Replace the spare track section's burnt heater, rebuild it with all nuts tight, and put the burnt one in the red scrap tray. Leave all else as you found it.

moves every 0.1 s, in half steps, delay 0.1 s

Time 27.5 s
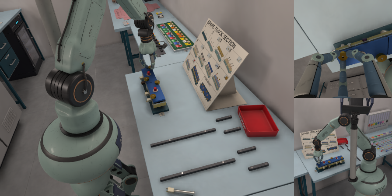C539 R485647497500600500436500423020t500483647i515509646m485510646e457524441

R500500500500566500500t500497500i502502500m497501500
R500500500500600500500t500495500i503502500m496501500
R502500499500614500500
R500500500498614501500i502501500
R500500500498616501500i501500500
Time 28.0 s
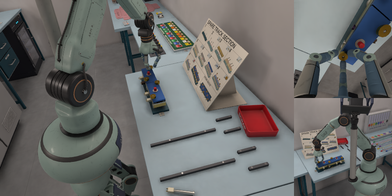C539 R485646497500600499400500501029t500477647i519512646m481511647e457525442

R500500500500614500500
R500500500500616500500
R500500500500618500500
R500500500500616500500i501500500
R500500500500614500500
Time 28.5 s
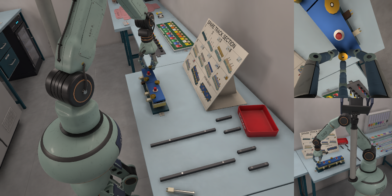C539 R485647497499600500456500590029t500477647i519511646m481511647e457524441

R500500500500616500500
R500500500500614500500
R500500500498616501500
R500500500498618501500
R500500500500616500500
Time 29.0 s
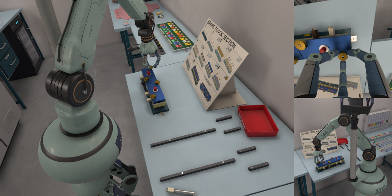C539 R485647497499600500560501580030t500477647i520511646m481511647e457525441

R500500500502616499500
R500500500500616500500
R500500500500616500500
R500500500500616500500
R499500498500616500500
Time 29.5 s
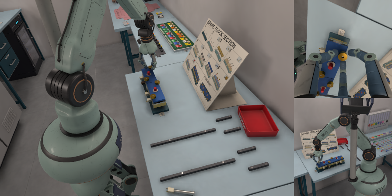C539 R485647497500600501598500482030t500477647i520511646m481511647e457524441

R499500498500614500500
R500500500500616500500
R500500500500616500500
R500500500500614500500
R500500500500616500500
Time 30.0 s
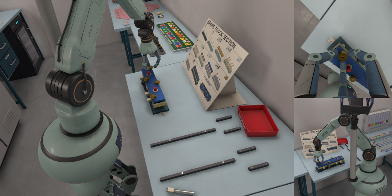C539 R485647497500600501528501404030t500477647i520511646m481511647e457524441

R500500500498608501500
R500500500498566501500
R500500500499522498500
hold
R500500500500500500500
